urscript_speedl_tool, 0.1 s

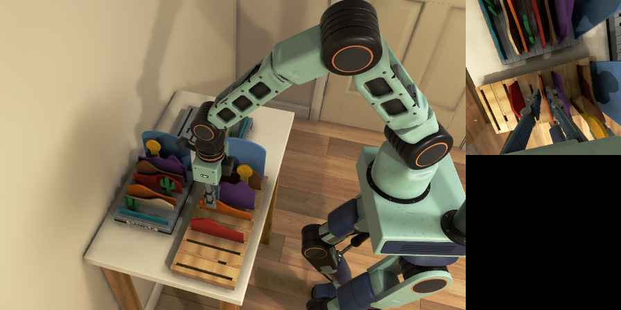R -48 940 664, 0 100 0, 28 0 96, 15. Base. Camera 1823, 0 76 65, 100 0 0

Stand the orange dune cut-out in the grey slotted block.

speedl(in_tool([-0.001, 0.000, 0.034, 0.00, 0.00, 0.00]), a=5)
rq_move(227)
set_base([0.000, 0.000, 0.00])
